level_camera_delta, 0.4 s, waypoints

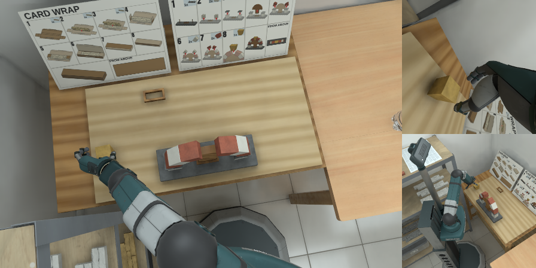R -316 973 151, -4 84 55, -100 -6 2, 67, tips 15 6 125, 21 88 126, 4 88 125. Base. Camera 1087, 1 98 22, 100 -1 0

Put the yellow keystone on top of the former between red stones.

R500512496524481495501t500500500i500500500m500500500 B500500500
